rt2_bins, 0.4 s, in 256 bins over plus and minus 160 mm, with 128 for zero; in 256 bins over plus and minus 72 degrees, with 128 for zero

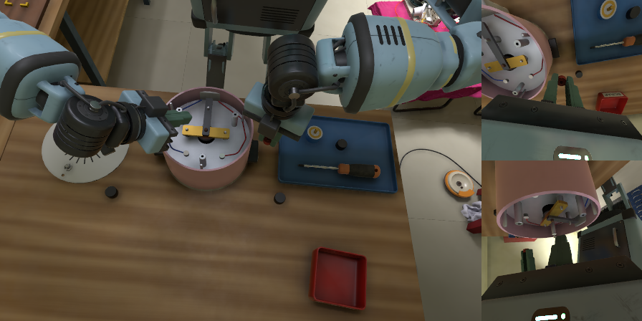R 396 -130 180, -52 57 -64, -73 -68 0, 0. L 419 44 174, 0 -1 -100, 41 91 0, 16. Base. Camera 718 -31 730, -40 4 -92, -7 100 7

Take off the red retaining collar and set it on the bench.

0 128 128 128 128 128 128 255 169 189 124 128 128 128 255 128 128 128
